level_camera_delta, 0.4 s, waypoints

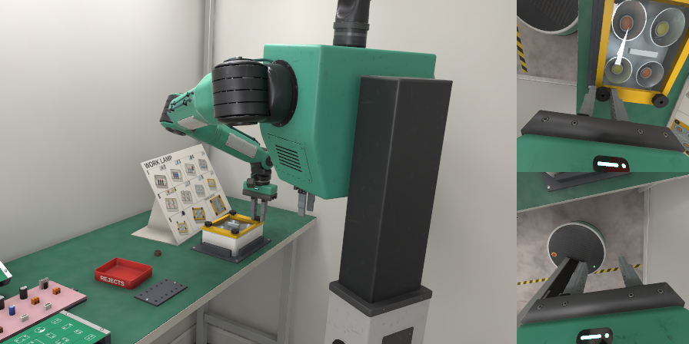R 174 455 1362, 0 100 0, 49 0 87, 56. L 32 541 1515, 0 100 0, -85 0 52, 24. Base. Camera 635, 1 24 97, 100 -6 0

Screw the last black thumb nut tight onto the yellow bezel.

R500500500500500500500 L500500500500434500515 B500500500
